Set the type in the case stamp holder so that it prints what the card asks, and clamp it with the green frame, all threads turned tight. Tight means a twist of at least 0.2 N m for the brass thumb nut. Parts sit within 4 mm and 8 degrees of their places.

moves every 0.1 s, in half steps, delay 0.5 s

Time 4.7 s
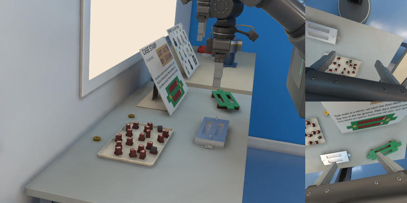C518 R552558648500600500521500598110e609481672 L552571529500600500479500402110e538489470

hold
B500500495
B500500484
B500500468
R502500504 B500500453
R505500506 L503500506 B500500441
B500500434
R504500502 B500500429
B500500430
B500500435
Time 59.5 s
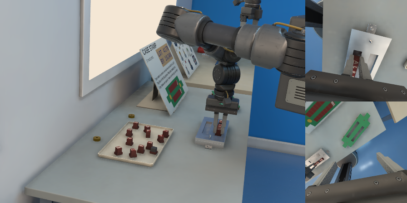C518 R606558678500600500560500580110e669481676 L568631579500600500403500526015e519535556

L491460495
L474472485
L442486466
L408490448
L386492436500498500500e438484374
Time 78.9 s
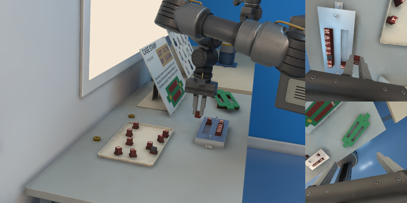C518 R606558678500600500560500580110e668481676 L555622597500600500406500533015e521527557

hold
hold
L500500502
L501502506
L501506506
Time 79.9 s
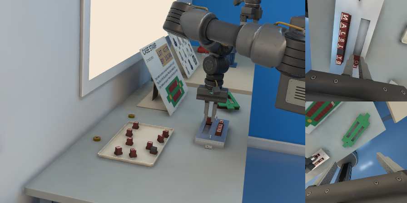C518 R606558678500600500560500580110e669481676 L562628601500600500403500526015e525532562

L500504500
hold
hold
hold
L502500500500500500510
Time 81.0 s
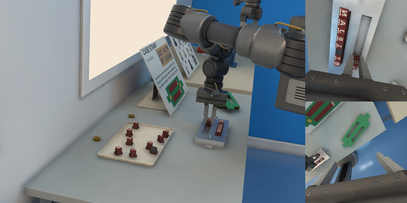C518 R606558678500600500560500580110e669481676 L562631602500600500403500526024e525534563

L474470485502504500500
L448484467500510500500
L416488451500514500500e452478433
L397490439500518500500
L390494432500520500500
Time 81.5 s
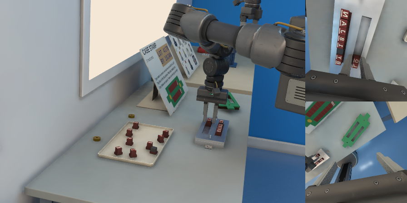C518 R606558678500600500560500580110e669481676 L562627601500600500404500526023e524531561

L390502430500520500500
L390506432500520500500
L405510442500518500500e469498419
L429514455498514500500e482502448
L459518476e491506475
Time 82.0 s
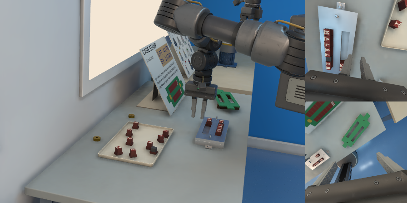C518 R606558678500600500560500580110e669481676 L544623591500600501407500537023e512526543

L483520490
L496516498
hold
hold
hold
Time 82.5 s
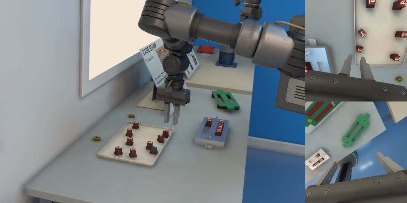C518 R606558678500600500560500580110e669481676 L522626577500600500413500550023e505527526

L500510500500502500500
L500522500
L500528500
L500526500
L500516500
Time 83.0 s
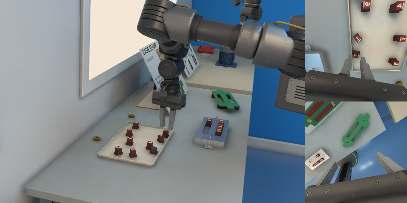C518 R606558678500600500560500580110e669481676 L520628576500600500413500550023e505528526

L500508500502500502487
hold
L502502500500500500500
hold
L500496500
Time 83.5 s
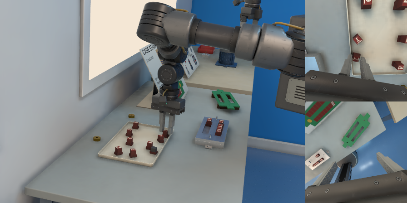C518 R606558678500600500560500580110e669481676 L520634576500600500414500551023e504532527

L500474500
L502450500500504500500
L511442505500518500500
L521452508500540500500
L536464518500574500500e515458525
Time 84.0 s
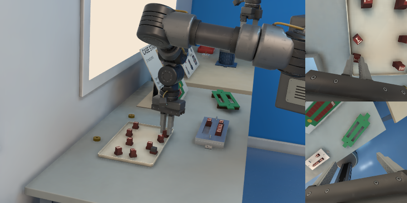C518 R606558678500600500560500580110e669481676 L520634576500600500414500551015e504533527

L551474525500604500500e520464540
L557484528500620500500e526470552
L560492530500620500500e526478552
L559496528500622500500e528482553
L559498528500620500500e530484553
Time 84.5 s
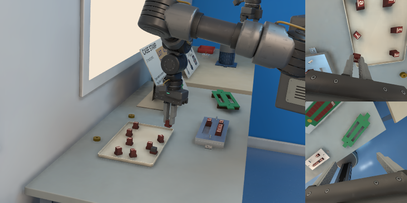C518 R606558678500600500560500580110e669481676 L524623578500600501430500572015e506524527

L559498528500622500500e532484553
L559500528500622498500e534486553
L559502528502620498500e536488550
L559504528502622500500
L559506528502624500500
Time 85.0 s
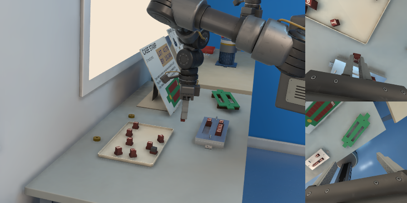C518 R606558678500600500560500580110e669481676 L539620585500600500527500596015e513518541

L557508526500618500500
L545516521500594500500
L532524515500564500500
L515530510500532500500
L505530510502512500500e510518517
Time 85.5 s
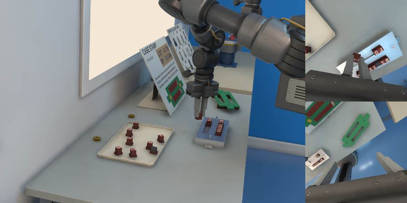C518 R606558678500600500560500580110e669481676 L554621592500600500597500524015e522515554

L501520506e505512510
hold
hold
hold
L500500500
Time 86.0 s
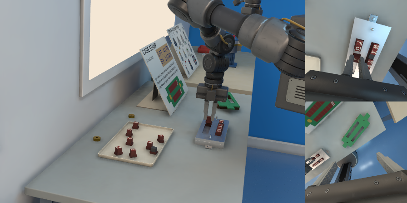C518 R606558678500600500560500580110e669481676 L561627596500600500597500474015e528518562

L500504504
L501506506
L500510504
L500510502
L500510500
L500508500
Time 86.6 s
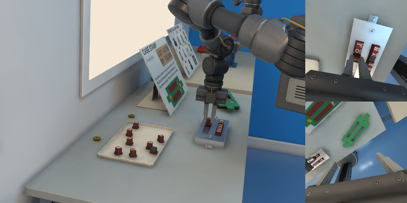C518 R606558678500600500560500580110e669481676 L561628596500600500597500474015e528519562

L500508500
hold
hold
L500500500
hold
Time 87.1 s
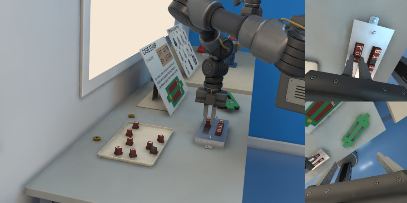C518 R606558678500600500560500580110e669481676 L561630597500600500597500474015e528521563

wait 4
L500500500500500500510
L502500500500500500508
hold
hold
L500490500
L500470500
L493460493
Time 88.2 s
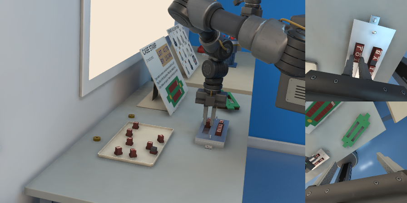C518 R606558678500600500560500580110e669481676 L561631597500600500597500474024e528522564

L481470476498502500500
L459484454
L434492427500504500500
L415492407500506500500
L408494397500506500500
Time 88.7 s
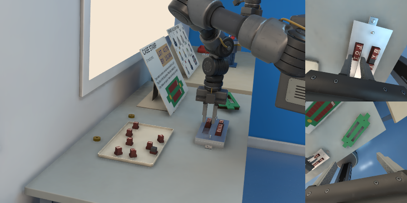C518 R606558678500600500560500580110e669481676 L561627597500600500597500474023e528518562

L411496399500506498500e430510371
L413498399500506500500e433532360
L413500399500506500500e444534355
L411504399500506500500e458536354
L409506399500506500500e472528356
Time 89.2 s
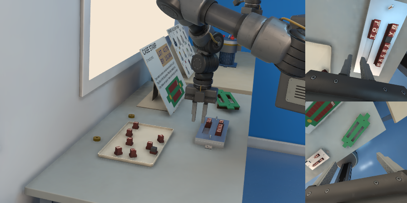C518 R606558678500600500560500580110e669481676 L545624579500600500595500470023e515514543

L411508399498506500500e483534359
L422508410498506502500e493532378
L440512432e501526415
L463514460500504500500
L484518484500502500500
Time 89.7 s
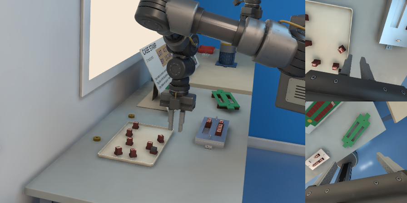C518 R606558678500600500560500580110e669481676 L522624554501600500594500465023e502522506

L496514496
hold
hold
hold
L500512500
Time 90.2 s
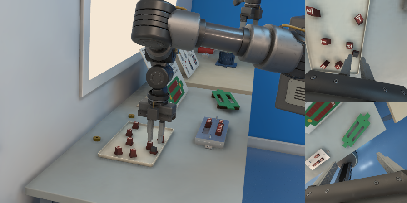C518 R606558678500600500560500580110e669481676 L509627539500600500592500462023e501528487

L500524500
L500528500
L500524502
L502516502
L502510500500500500487
hold
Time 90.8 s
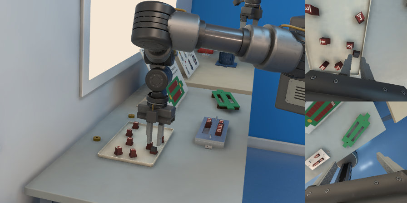C518 R606558678500600500560500580110e669481676 L509630539500600500592500462023e501530487

Le500510498
hold
L500496500
L500474500
L502450504
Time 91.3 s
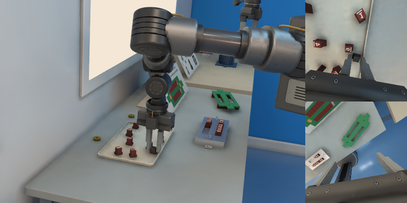C518 R606558678500600500560500580110e669481676 L509634539500600500592500462016e501532488

L516442516500498500500
L536450536
L566462567500496500500
L589472595498494500500e501474623
L604484609498492500500e510478652
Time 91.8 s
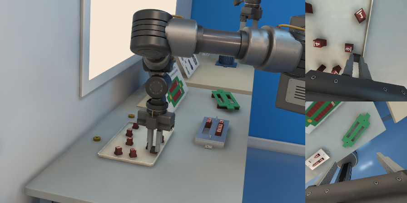C518 R606558678500600500560500580110e669481676 L509631539500600500593500462015e501531487

L607492611500492500500e523490656
L608498609502492500500e532500649
L606502607502492498500e544502644
L604506605500492498500
L600510604500492500500
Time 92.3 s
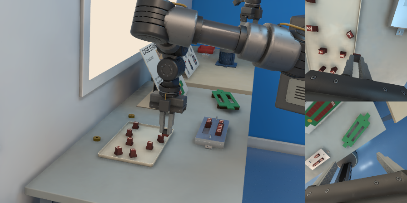C518 R606558678500600500560500580110e669481676 L523621554500600500594500465015e502524509

L582518584
L557526558502496500500
L528530531
L510530515
L500520504
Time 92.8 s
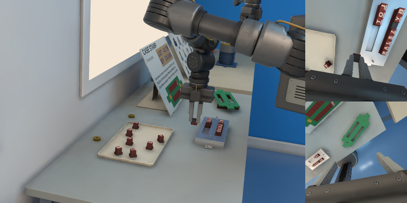C518 R606558678500600500560500580110e668481676 L550621581500600499596500472015e514525546

hold
hold
hold
hold
L498500500
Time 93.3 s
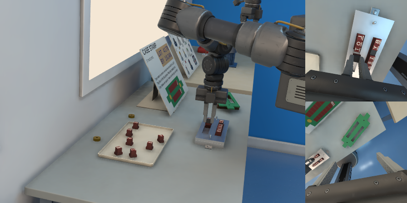C518 R606558678500600500560500580110e669481676 L560628592500600500597500474015e520531556

L498502504500502500500
L501506508
L503510506
L502510504
L500510500
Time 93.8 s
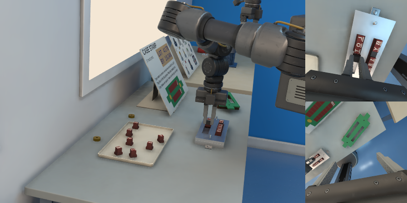C518 R607558678500600500560500580110e669481676 L560628592500600500597500474015e520531556

L500508500
L500506500
L500504500
L500502500
hold
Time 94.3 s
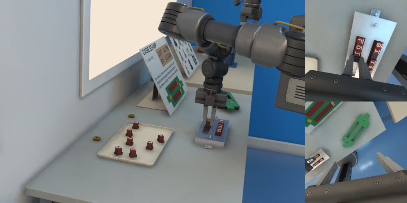C518 R607558678500600500560500580110e669481676 L560630594500600500596500473015e520533557

hold
L500500500500500500510
L500500500500500500508
hold
hold
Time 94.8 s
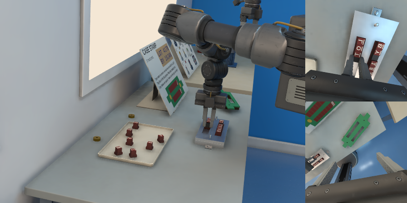C518 R606558678500600500560500580110e669481676 L560631594500600500596500473015e520534557

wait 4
L500488500
L500468500
L489460495
L472472483
L442486466
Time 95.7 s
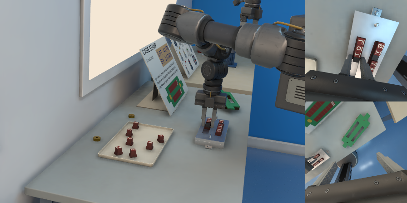C518 R606558678500600500560500580110e669481676 L560631594500600500596500473023e520534557

L408490448500502500500e453480421
L384490436500504500500
L376492431
L376496431500502500500
L378498431
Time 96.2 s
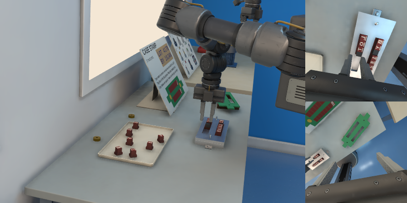C518 R607558678500600500560500580110e669481676 L555625591500600500596500473023e517529551

L380500431498504500500
L380502433e480496408
L378506433e487494421
L378508433500502502500
L395510441
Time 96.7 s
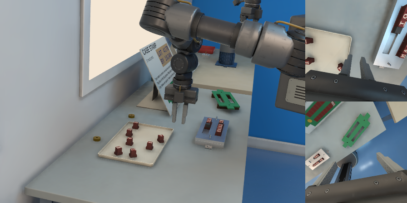C518 R606558678500600500560500580110e669481676 L525623574500600500596500471023e504526524

L421512456500502502500
L453514473
L481518490
L496516498
hold
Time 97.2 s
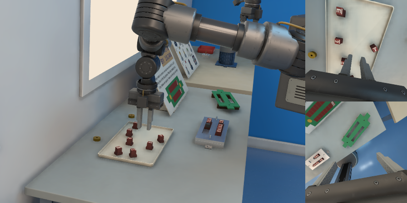C518 R606558678500600500560500580110e669481676 L495625558500600500595500469023e501526505

hold
hold
L502510500500502500500
L502522500
L502528500
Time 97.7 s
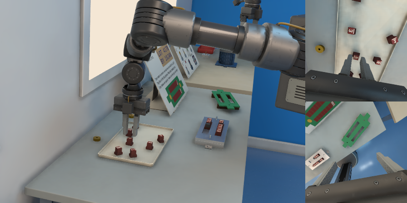C518 R606558678500600500560500580110e669481676 L489628554500600500595500469023e501528502

L502524500
L500516500
L500508500500500500487
L500504500
hold
hold
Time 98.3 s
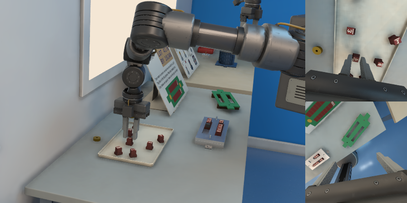C518 R606558678500600500560500580110e669481676 L489632554500600499595500468023e500531503

L500496500
L500474500
L502450502500498500500
L515444506500482500500
L532452513500460500500
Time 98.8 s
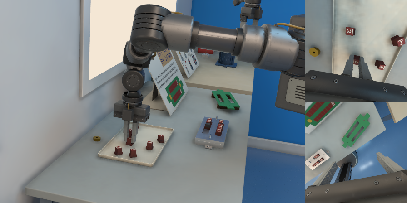C518 R606558678500600500560500580110e669481676 L489634554500600499595500468015e500532504

L555464526500428500500
L574476536500400500500e503494528
L587486543500386498500
L589492543500382498500
L591494542500380498500
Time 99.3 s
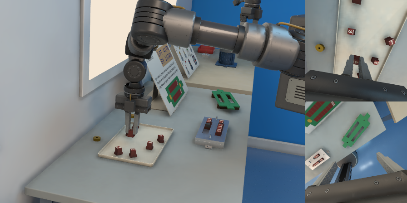C518 R606558678500600500560500580110e669481676 L492624555500600500598500480015e501527502

L589496543500380500500e506512556
L587498541500382500500e511506563
L585500543500384500500e513498567
L585502541500384498500e520490572
L585502541500386498500e522494574
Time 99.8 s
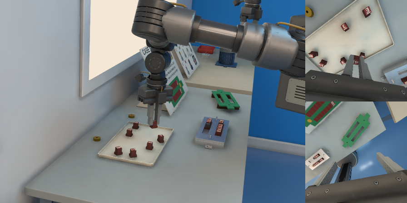C518 R606558678500600500560500580110e669481676 L513620565500600500574500567015e501528511

L587502541500384498500e529486579
L587504541500382500500e533492583
L587506541500382500500e537504582
L587508541500382498500e539518578
L572512534500402498500
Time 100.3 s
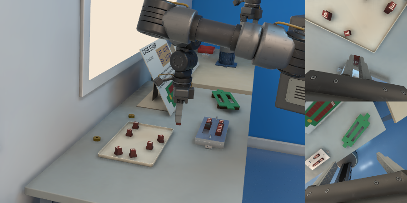C518 R606558678500600500560500580110e669481676 L534621576500600500484500599015e505528528

L551522525500430498500e527518549
L526528515500462500500e522506536
L511530511500484500500e517504524
L503522506
hold
